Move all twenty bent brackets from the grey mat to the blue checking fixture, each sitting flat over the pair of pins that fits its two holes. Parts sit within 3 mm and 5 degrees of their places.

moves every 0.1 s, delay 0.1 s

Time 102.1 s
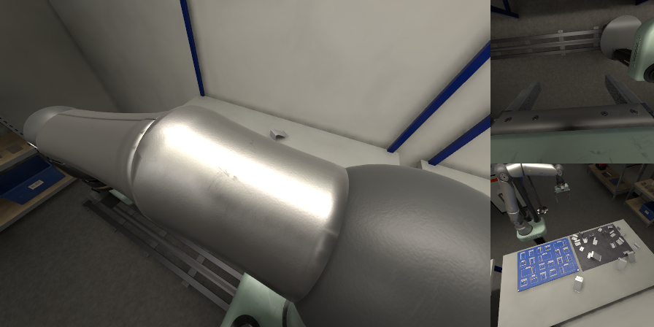C549 R440595296500600500589500454110e520522257

hold
R501500501
R502500505
R506500513
R510500521
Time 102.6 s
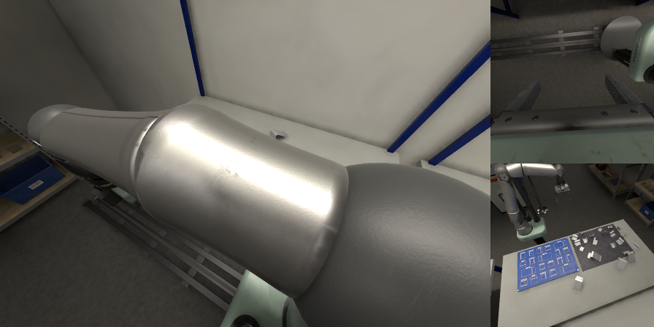C549 R441595299500600500589500454110e521523257

R515500529
R519500536e505501513
R525500542e507502516
R531500547e509502516
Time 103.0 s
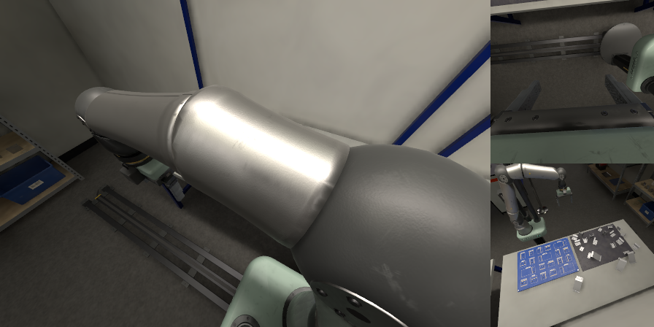C549 R450595314500600500589500454110e523523262

R537500549e510502517
R543500551e512502517
R548500550e514502517
R552500548e516502517
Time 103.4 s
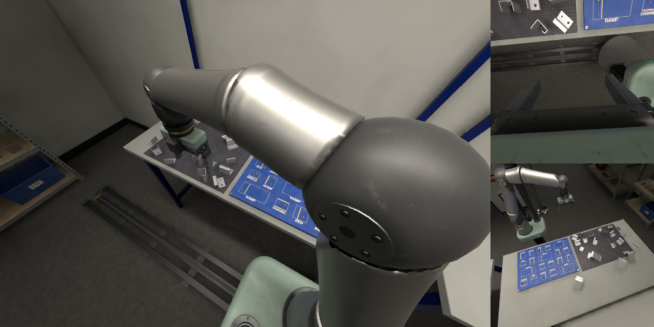C549 R468595337500600500589500454110e528524270

R556500545e517503516
R557500541e518503514
R557499536e518502513
R556500531e518502511
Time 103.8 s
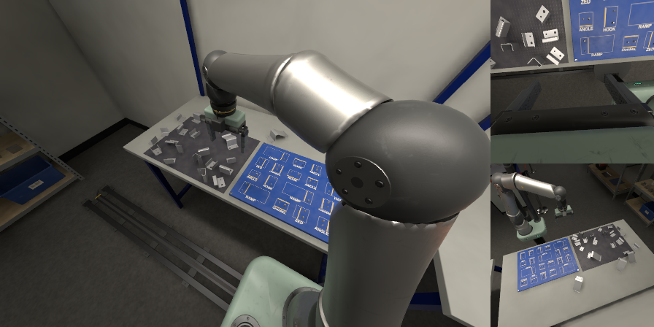C549 R493594356500600500589500454110e536525277

R554500526e518502509
R549500520e517502507
R542500515e514501505
R534500511e511501504
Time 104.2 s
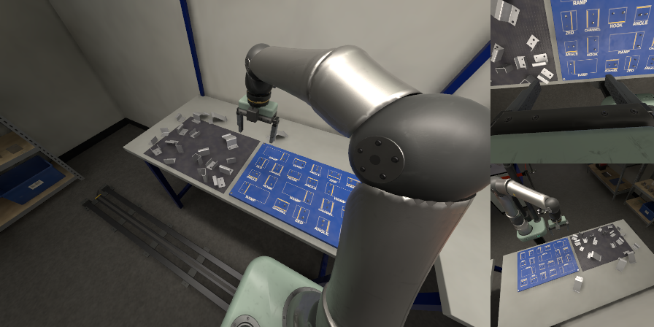C549 R515594366500600500589500454110e543526281

R525500508e509501503
R516500505
R507500502
hold
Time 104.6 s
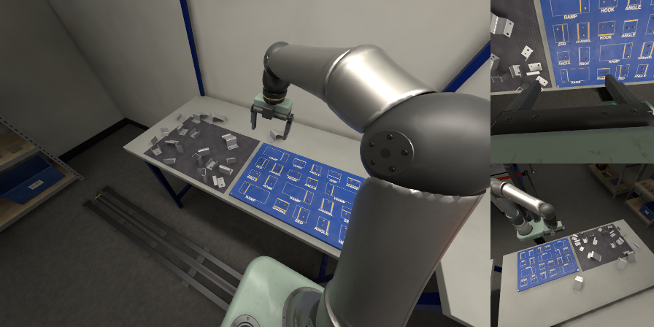C549 R523594369500600500589500454110e546526282

hold
R488506502501500499500
R475513504503500498500
R462520506506500496500
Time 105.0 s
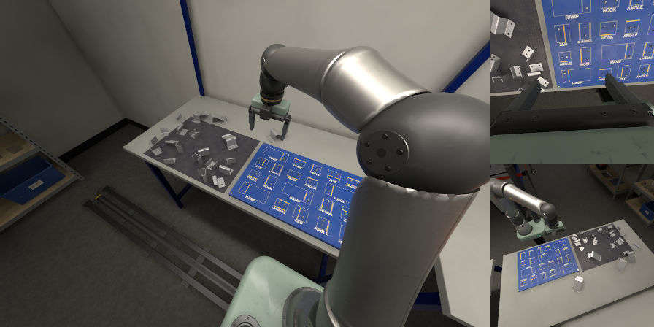C549 R517597369501600502589500454110e544527283

R454525507509501495460
R448528508511501494460
R447528509512501493468
R447528509513501492500
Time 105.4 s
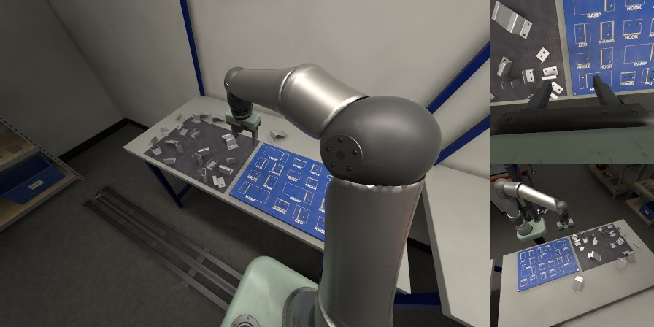C549 R495609373511598517588499453057e533530286

R447528509515501492500
R447528509515501492500
R447527509515501492500
R447527510515501492500
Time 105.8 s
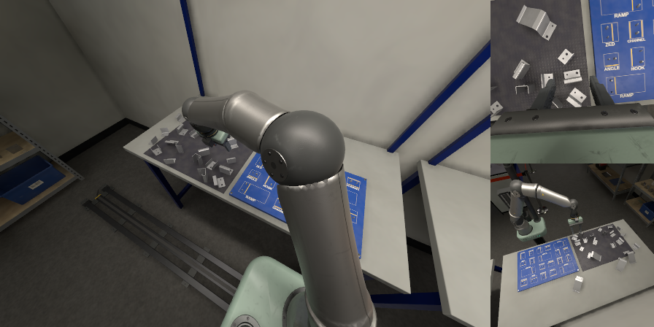C549 R471622376523590538587499451058e514539290

R447527509514501492500
R447528509513501493500
R448528509513500493500
R453526508511500494500
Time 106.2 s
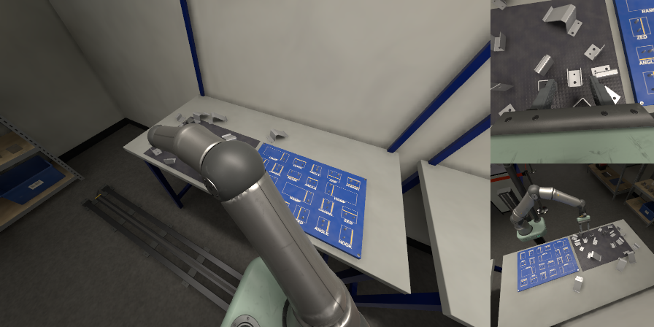C549 R447634379532577554586499450058e492556292

R460525506508501496500
R474522505505500498500
R486517503503500499500
R495509501
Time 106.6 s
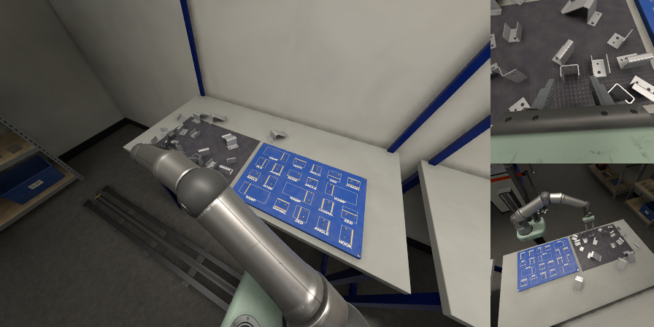C549 R435644381536571560586500449058e481572293

hold
hold
hold
R506511510500499500500
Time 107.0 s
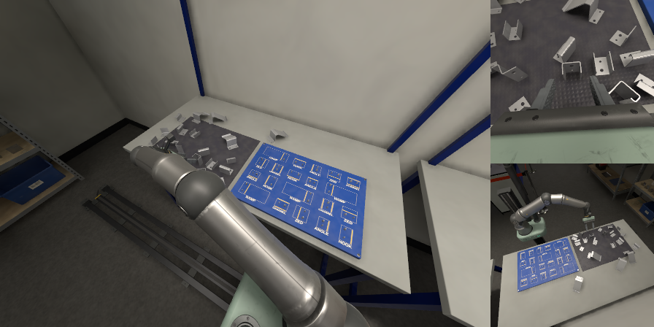C549 R434645381536571561586500449058e480572293

R512521519
R513523521
R509517516
R505510509
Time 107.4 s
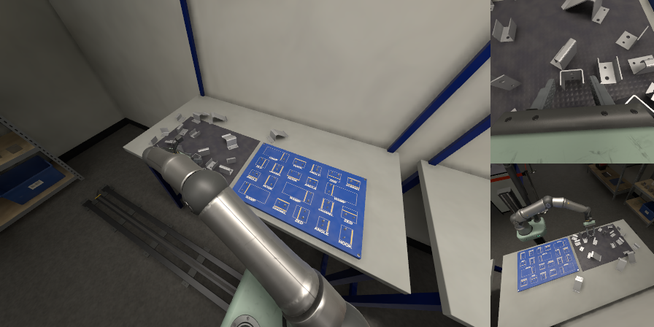C549 R439653389536571561586500450058e481578298

hold
hold
R500500500500500500470
hold
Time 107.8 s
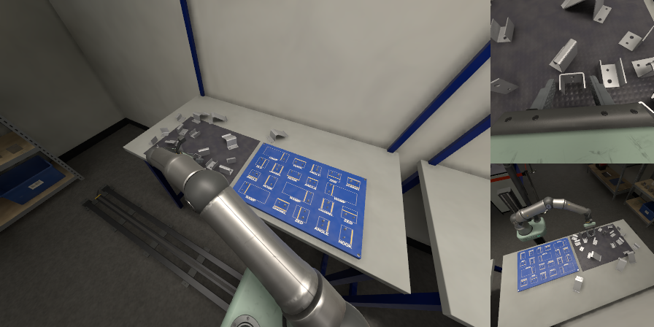C549 R439654390535571561586500450043e481579298

hold
hold
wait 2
R502487499499500500500
R507474497497500501500
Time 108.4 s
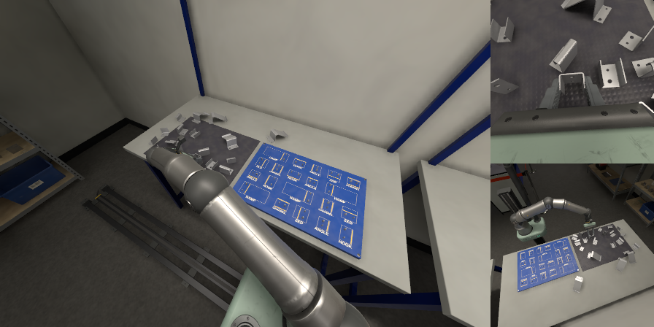C549 R440652390536571561586499450039e482577298

R521467491494500504500
R537467486491500505500
R549472481488500506500
R554482479487500507500e552449496
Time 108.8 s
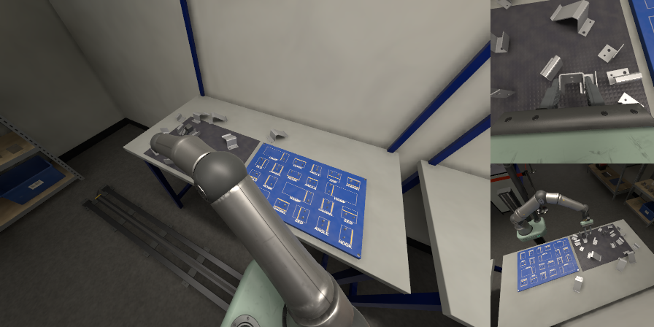C549 R455638384530581551587499450039e496556296

R557490478486500508500
R558494477484500508500
R558497476483500508500
R558500476483500509500
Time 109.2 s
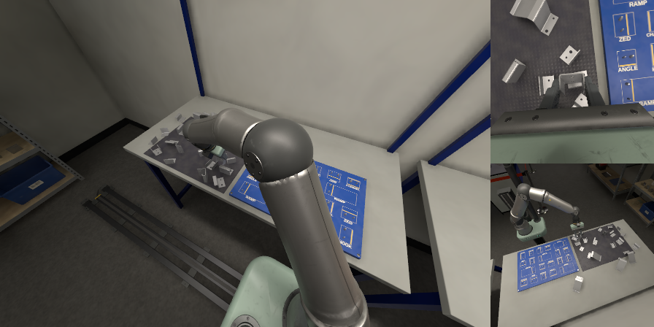C549 R480635375520593532587498451039e519539293

R558501476483500509500
R558502476482500510500
R558502476482500510500
R558502476482499510500
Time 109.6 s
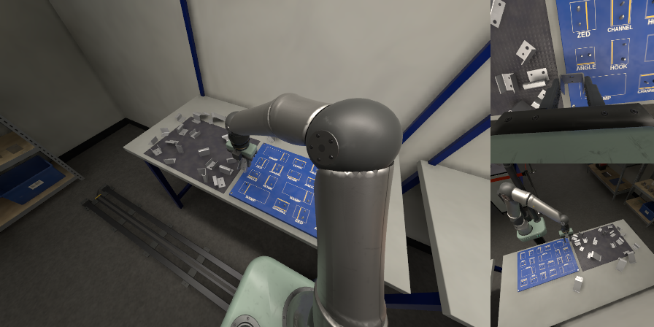C549 R507636364506600506587498452039e539532291

R558502476482499510500
R558501477482500510500
R558501477482500510500
R558501476483499510500
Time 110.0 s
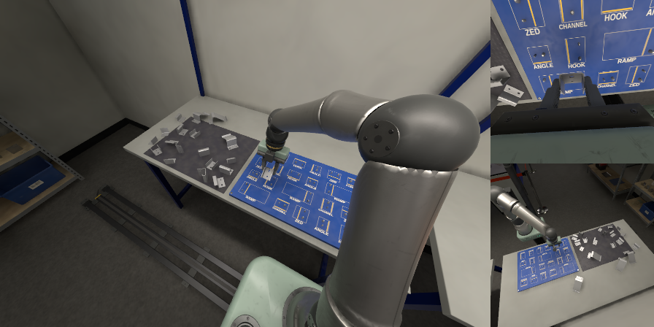C549 R532636354491598480588498453039e555532291

R559501477483499509500
R559502477484500509500
R558504477484500509500e535515508
R558505477485500508500
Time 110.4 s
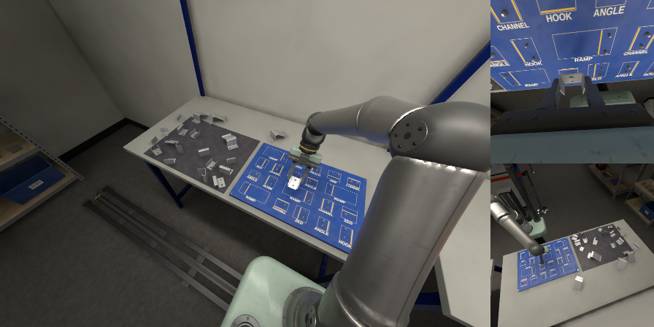C549 R559637344478587457589499454039e570536294

R558508478486500508500
R556511479488499507500
R549517482490499505500
R539522485491500504500
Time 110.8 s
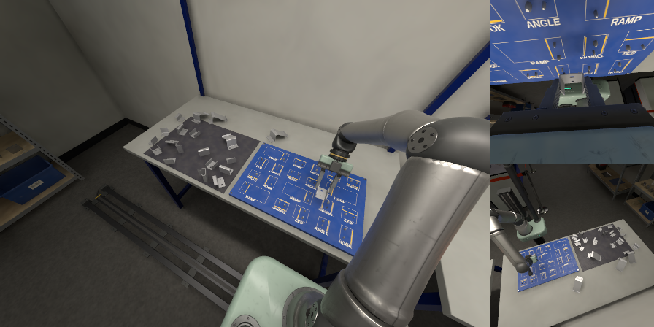C549 R583642335470575441589500454039e583545298

R524524491494500503500
R510521497
R503512499
R501504500500500500500
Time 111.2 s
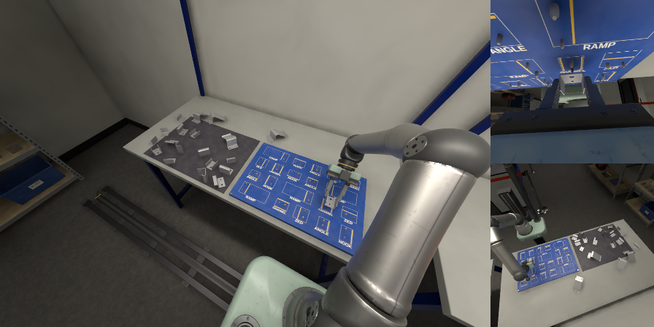C549 R590650333468571437589500454039e589552302

hold
hold
R499505499
R498510499
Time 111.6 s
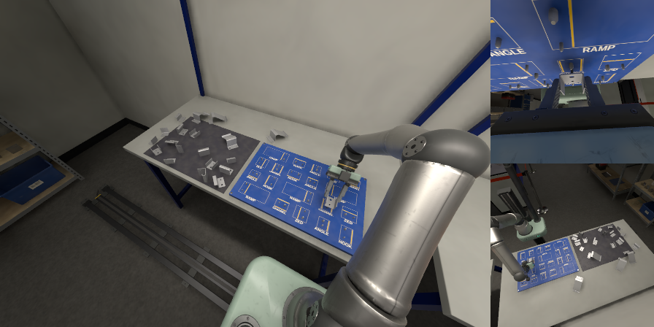C549 R590651333467571437589500454039e589553303

R499511499
R500510500
R500508500
R500506500
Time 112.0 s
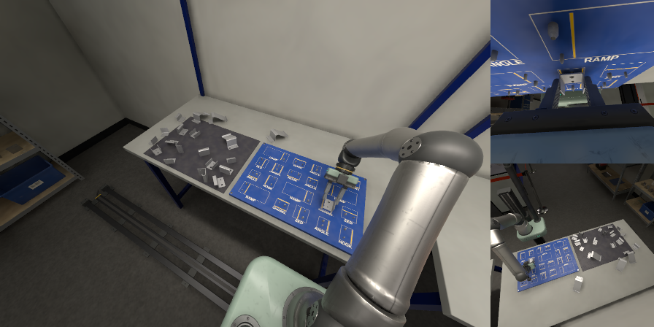C549 R590656332467571437589500454039e590555304

R500503500
hold
hold
R500500500500500500512
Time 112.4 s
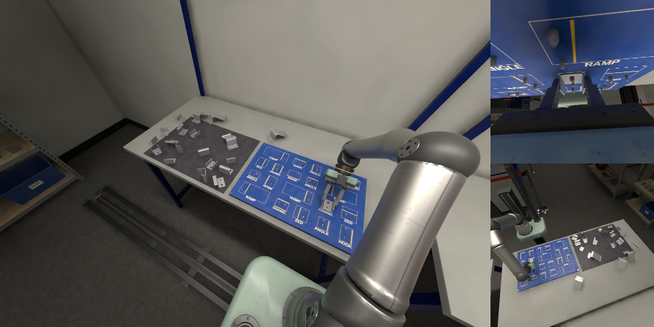C549 R590657332467571437589500454039e590555304

hold
hold
hold
R500498501
R503489507
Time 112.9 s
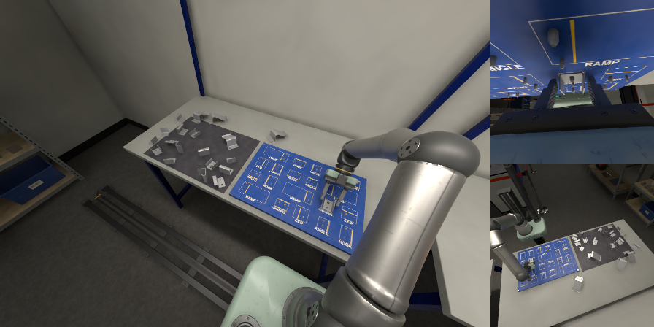C549 R590656333467571437589500454051e590555304

R507477515
R508464523500499500500
R504457529502499500481
R482462527507498500500
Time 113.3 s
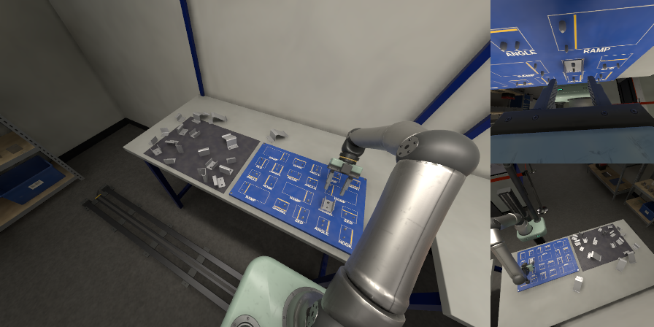C549 R592642342468572438589501455043e588554304

R459472522512497500500
R444485515515497500500
R439497509517496501500
R437502505519495500500e477472478
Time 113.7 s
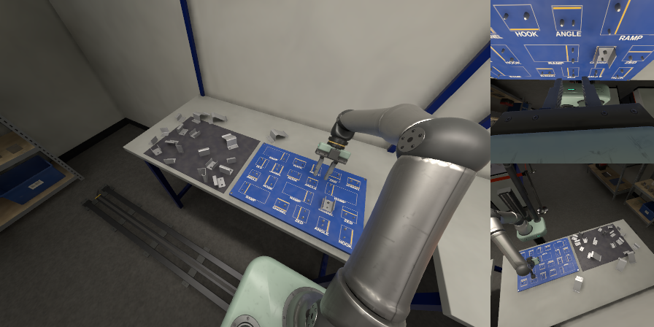C549 R569635349470583453592511461032e577542298

R437504505520495499500
R438505505521494499500
R437504505522494499500
R437503505522494498500
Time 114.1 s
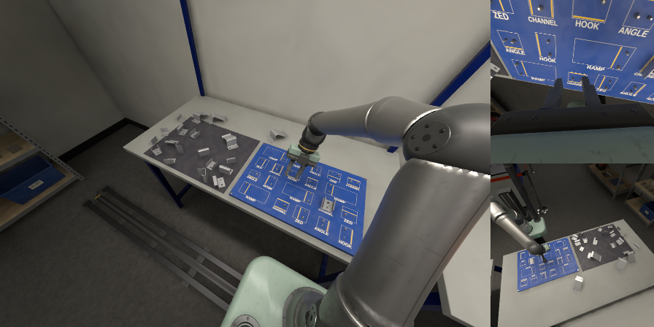C549 R541637351475595480595520475032e566531288

R438504505522493497500
R438504506523493496500
R438502505523493496500
R438502505522493495500
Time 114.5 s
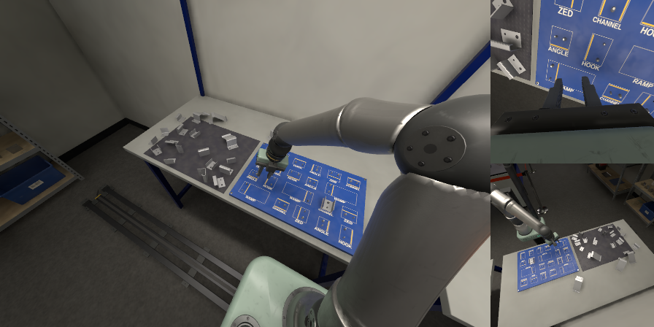C549 R513638353480597511598521493032e553526280

R438503506521494494500e465498495
R439503505520494494500e465501499
R440502505518494494500e463504501
R440503504517495494500e459507503
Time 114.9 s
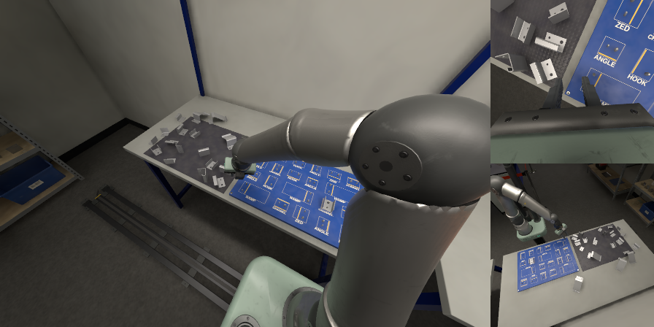C549 R486639354486592538599512508032e537526279

R440504504516496494500e455510503
R444504504514496495500e455512502
R450505504512497495500e458515502
R464509504509499497500e467514503
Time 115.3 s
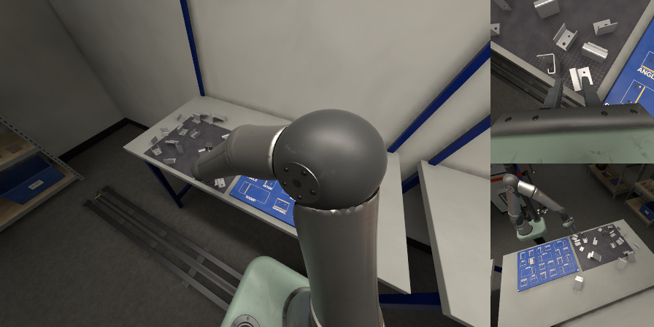C549 R460641355490583555599502515032e518531280

R478512503505499498500
R491508502
R497503501501500500500
hold
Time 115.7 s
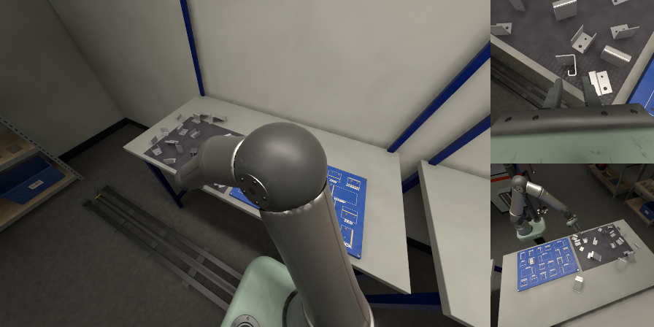C549 R454645355491580559599500516032e512535281

hold
R500511509
R499522517
R498524519
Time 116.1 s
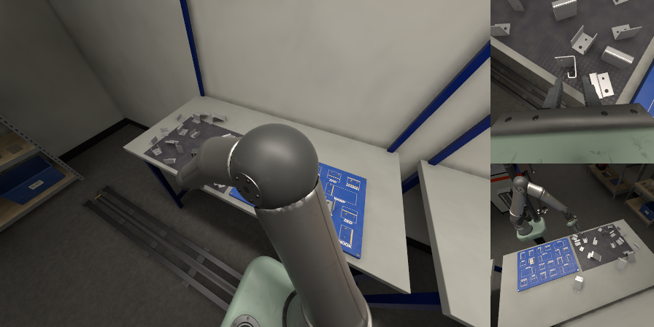C549 R454650359491580559599500516032e509538285

R498517515
R500509508
R501503503
hold
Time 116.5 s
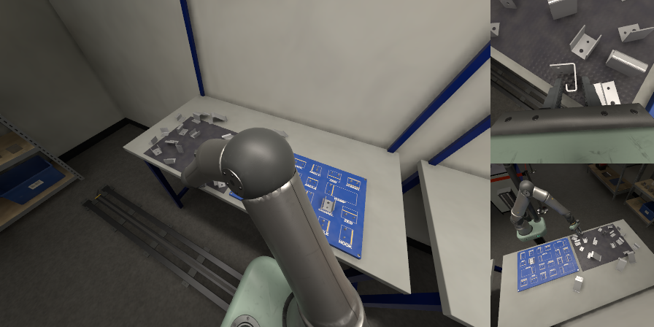C549 R454655363491580559599500516032e506542288

R500500500501500500475
hold
hold
hold
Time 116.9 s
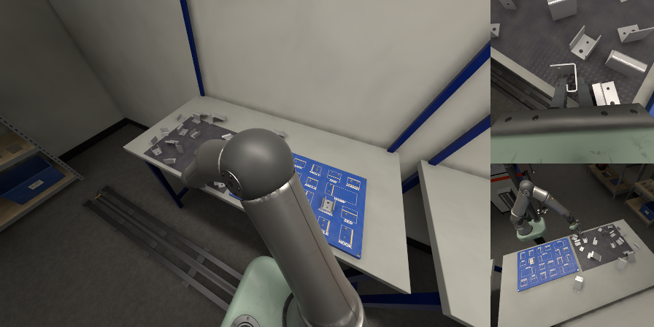C549 R454655363491580560599500516015e506542288

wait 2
R501488499498501501500
R505475497496501502500
R520466491493502503500
R535465485490502504500
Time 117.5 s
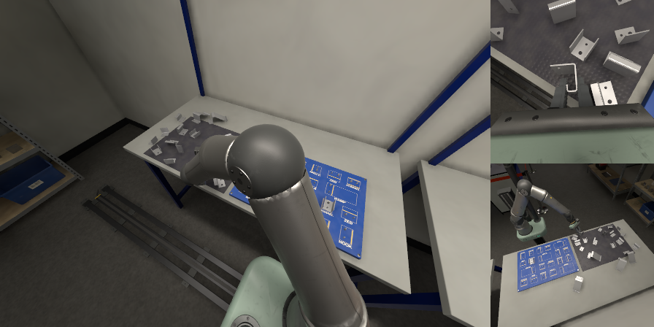C549 R456647362490582556599502515015e515536286

R546470480488503505500
R552480477486503506500
R553488476484504506500
R554492476483504505500e539487481
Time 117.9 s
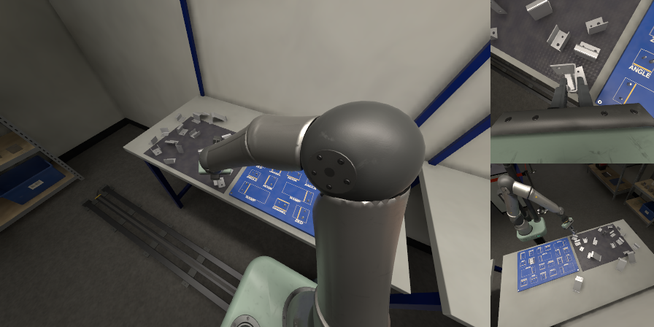C549 R477636353485590541599512509015e538526279

R554496476483504505500e533489481
R554498475482505506500e531493484
R556500475481505506500e529495487
R556500474480505505500
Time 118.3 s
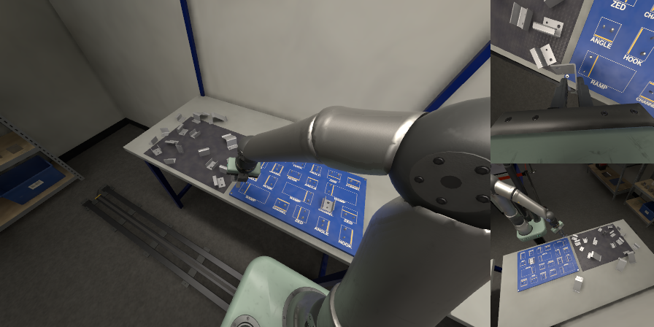C549 R501634343480596517598521497015e552522271

R557500473480505504500
R558501473479506504500
R558501473479506504500
R558500474479505503500
